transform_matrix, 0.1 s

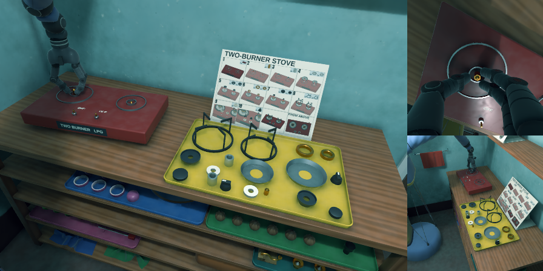R 799 262 105, -1 0 -100, 50 -87 0, 18, tips 0 -21 176, 15 20 178, -15 20 178. Base. Camera 13 -562 677, 75 24 -61, 33 -94 5
matrix: 0.866 0.499 -0.006 0.799 0.499 -0.866 -0.005 0.262 -0.008 0.001 -1.000 0.105; gripper: 0.018; thumb: 0.000 -0.021 0.176; index: 0.015 0.020 0.178; middle: -0.015 0.020 0.178
base: 0.000 0.000 0.000

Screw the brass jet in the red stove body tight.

matrix: 0.869 0.496 -0.008 0.799 0.496 -0.869 -0.005 0.262 -0.009 0.000 -1.000 0.105; gripper: 0.012; thumb: 0.000 -0.017 0.176; index: 0.015 0.015 0.178; middle: -0.015 0.016 0.178
